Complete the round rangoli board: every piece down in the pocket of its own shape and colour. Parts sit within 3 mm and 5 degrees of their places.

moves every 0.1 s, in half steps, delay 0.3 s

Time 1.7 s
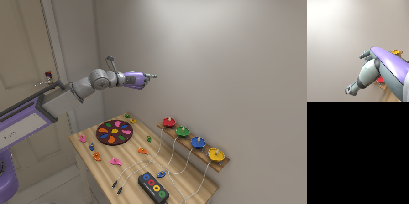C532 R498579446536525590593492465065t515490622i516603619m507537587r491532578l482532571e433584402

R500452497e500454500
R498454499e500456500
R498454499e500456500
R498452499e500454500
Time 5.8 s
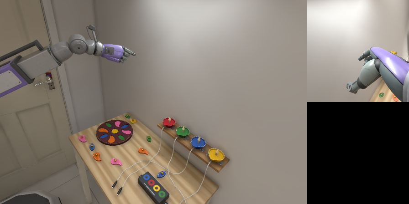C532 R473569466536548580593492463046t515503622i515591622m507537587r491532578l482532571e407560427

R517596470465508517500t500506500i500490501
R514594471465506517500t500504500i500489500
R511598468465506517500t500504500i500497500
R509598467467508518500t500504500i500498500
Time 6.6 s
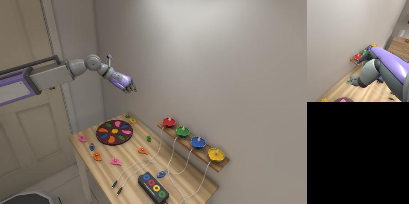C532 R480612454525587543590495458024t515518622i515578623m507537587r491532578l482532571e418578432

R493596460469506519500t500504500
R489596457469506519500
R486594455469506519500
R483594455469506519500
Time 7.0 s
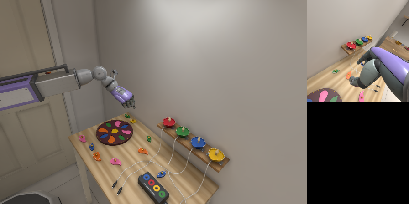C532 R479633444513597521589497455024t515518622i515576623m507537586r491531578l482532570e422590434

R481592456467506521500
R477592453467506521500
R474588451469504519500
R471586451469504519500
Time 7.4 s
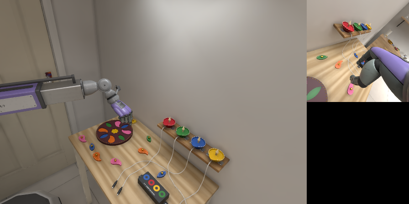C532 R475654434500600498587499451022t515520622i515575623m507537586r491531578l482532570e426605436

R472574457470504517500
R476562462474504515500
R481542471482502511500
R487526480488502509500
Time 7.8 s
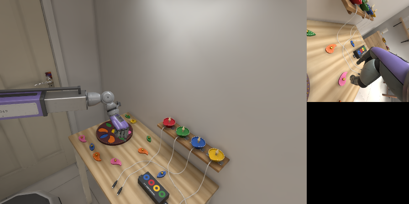C532 R469672423486596476586500449021t515520622i515575623m507537586r491531578l482532570e427621437

R490512490
hold
hold
R500498500
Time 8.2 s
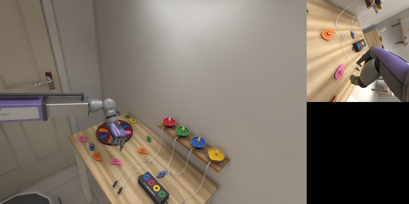C532 R466679419479592467585500447021t515520622i515575623m507537586r491531578l482532570e427627438

hold
hold
hold
R500496497
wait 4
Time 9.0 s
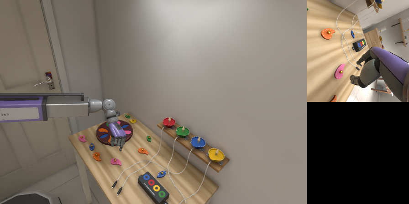C532 R466679419479592467585500447021t515520622i515575623m507537586r491531578l482532570e427627438

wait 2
R498520499
R497544498
R497558498
R495560496
R496546495
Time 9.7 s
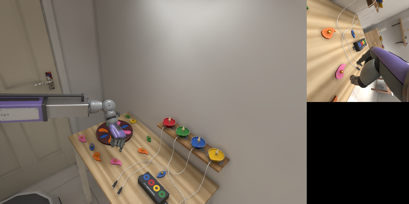C532 R465683419479592467585500447021t515520622i515575623m507537586r491531578l482532570e427631437

R496528495
R497512498
R498504499
hold
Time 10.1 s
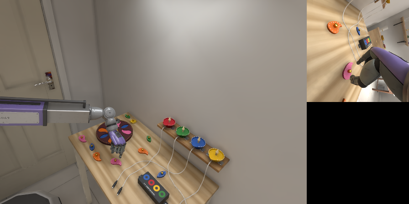C532 R465693418479592467585500447021t515520622i515575623m507537586r491531578l482532570e427640437

hold
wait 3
R496510495t500503500i500493500
R494524491t500507500i500490500
R494528488t500510500i500488499
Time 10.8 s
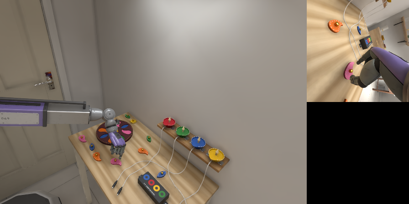C532 R465694418479592467585500447021t515520622i515575623m507537586r491531578l482532570e427640437

R494524488t500511499i500493499
R496516492t500511499i501495499
R496508495t500504500i501495499
Rt500503500i501497499
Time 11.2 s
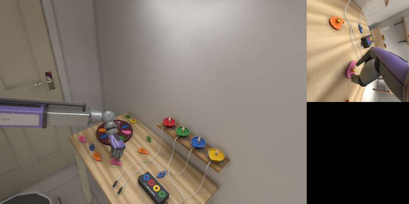C532 R464698416479592467585500447008t515527622i515564623m507537586r491531578l482532570e426645435

R498500499t500503500i500501500
Rt500502499i499505501
Rt501507497i500498500m500499497r500500497l501500498
Rt501513495i501490498m500498496r500499496l502499496
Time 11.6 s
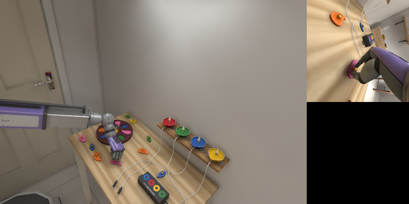C532 R463700415479592467585500447000t515534622i517560622m507537586r491531578l482532570e426646435

Rt501513495i502487497m500498496r500499496
Rt501514495i502486496m500498496r500499496l502499496
Rt501514495m500498496r500499496l501499496
R498496499498498499500m500499496r500499496l501499496
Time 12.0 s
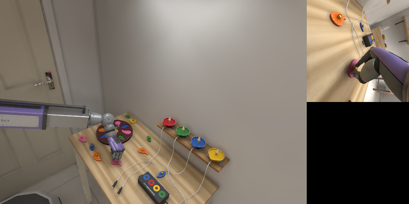C532 R463701415479592467585500447000t516538620i516561622m507535583r492530575l483531567e426646435

R498484499498492499500m500499496r500499496l501500496
R499470502500486500500m500499496r500499496l501500497
R498466506502476501500m500499496r500499496l501500497
R500470510500466500500m500499496r500499496
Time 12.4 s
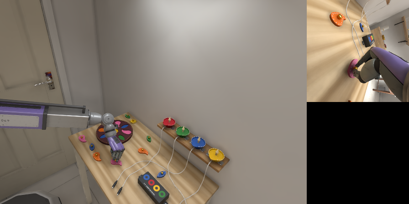C532 R463699415480592466586500450000t515539621i516561622m507533578r492529571l483530562e425645435

R499478514501462498500m500499496r500500496l500501498
R500482520501462498500
R499486524500462500500m500500497r500500497l500501499
R499488524500460500500
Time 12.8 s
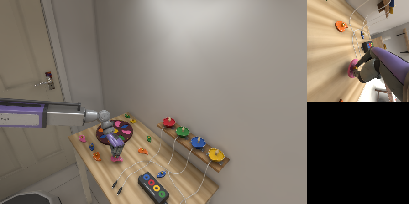C532 R464693418488592463595500470000t515539621i516561622m507532573r492528567l484530558e419640433

R499490524500460500500
R501492526501462498500
R501494526501462498500
R501496526502460501500
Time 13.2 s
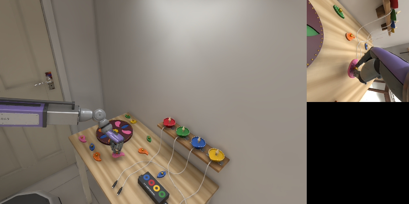C532 R464691423499592460600500498000t515539621i516561622m507532571r492528565l483531557e414637431

R501496526502460501500
R502496524501462498500
R501498523501462498500
R499498524502462501500
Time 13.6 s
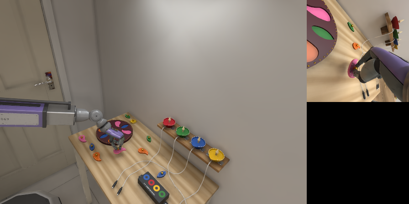C532 R465690429510592462596500526000t515539621i516561622m507532571r492528565l483531557e411637428

R501498526502462501500
R501498526501460498500
R502500524501460498500
R502500524500460500500
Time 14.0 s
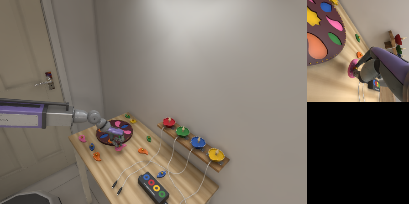C532 R466690434520592466585500552000t515539621i516561622m507532571r492528565l483531557e411636426

R502498524502462501500
R502498524502462501500
R502498524500460500500
R502500524500460500500
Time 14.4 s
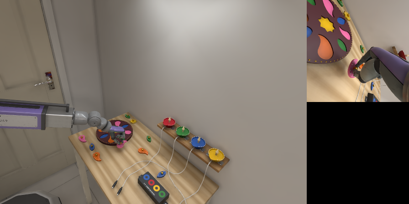C532 R467690440529592474567500574000t515539621i516561622m507532571r492528565l483531557e413637423

R502500524500460500500
R502498524500460500500
R502498524502460501500
R502498524502460501500
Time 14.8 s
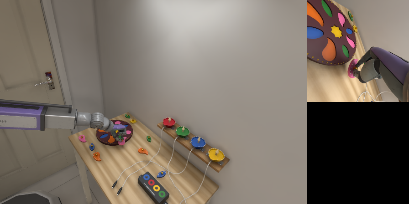C532 R468690446535592483544500590000t515539621i516561622m507532571r492528565l483531557e417637421

R503500522500462500500
R503500522500462500500
R503500522500460500500
R502498524502460501500
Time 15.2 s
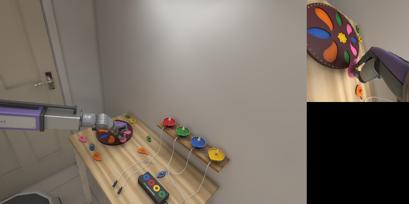C532 R468690451539592493516500599000t515539621i516561622m507532571r492528565l483531557e424637420

R504498525502462501500t503513495m500500499r500501498
R505498524500462500500
R505498524500460500500
R504498525500462500500
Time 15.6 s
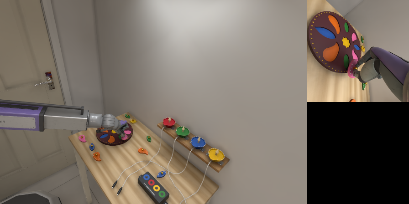C532 R469690457539592505488500599000t515539621i516561622m507532570r492528565l483531557e433637421

R504500525500462500500
R504500525502462501500
R505500524502460501500
R505500524500460500500
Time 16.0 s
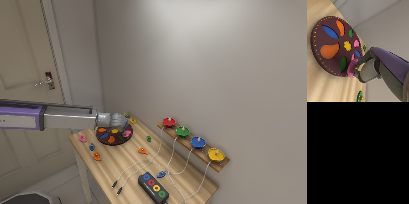C532 R470690463536592515460501592000t516539621i516561622m507532570r492529564l483531557e442637425

R505502524500462500500
R505502524500462500500
R505502524500462500500
R503504522500462500500
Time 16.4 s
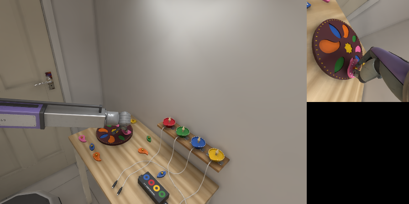C532 R471691469530592525435500576000t516539621i516561622m507532570r492529564l483531557e453638430

R503508520499466502500
R504512515499472502500
R501516508500480500500
R500516503500488500500
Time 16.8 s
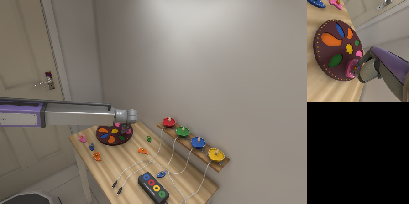C532 R472692474522592532417500556000t516539621i516561622m507532570r492529564l483531557e462640437

R498510499
R498502499
Rt501514495
hold
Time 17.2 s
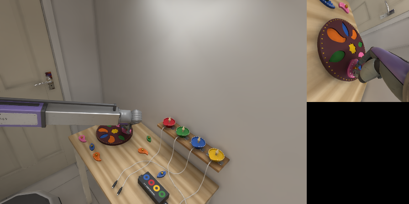C532 R472695475519592534412500547000t516539621i516561622m507532570r492529564l483531557e466643440

hold
hold
R498498499
hold
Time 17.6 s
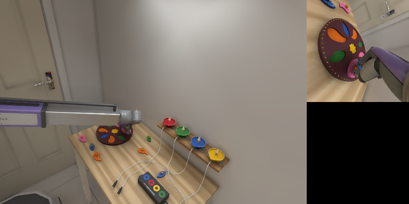C532 R472696475519592534412500548000t515539621i516562622m507532570r492529564l483531557e465643440

hold
R498500499
R498502499500502497500
R498502499
R498502499
R500504500
R500504500
R498502499
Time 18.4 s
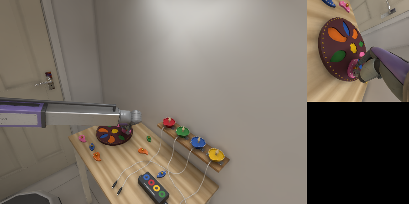C532 R472696475520592534413501548000t515539621i516562622m507532570r492529564l483531557e465643440

R498502499
hold
hold
R498498499
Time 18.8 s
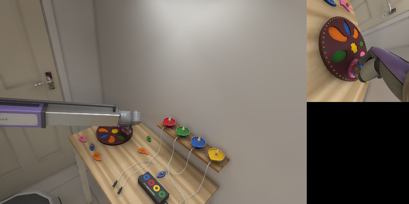C532 R472697475520592534413501548000t515539621i516562622m507532570r492529564l483531557e465644440

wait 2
R498498499t501507497i501493498
R498500499t500501500i500501500r500500499
Rt500499500r500500501
R498500499t500499500r499500500
Rt500499500i500500501r500500499
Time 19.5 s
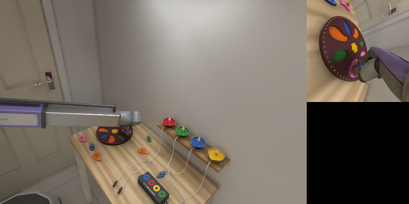C532 R472698475520592534413501548000t515539621i516563622m507532570r492529564l483531557e465645440

R498496499t500499500i500501500r500500499
R498490499t500494500i500505500m500500501r500500501l500500501
R500482500t500486500i499509500m500500503r499501505l500500502
R497472508500504500500t500484500i499512500m500502511r499501506l500500509
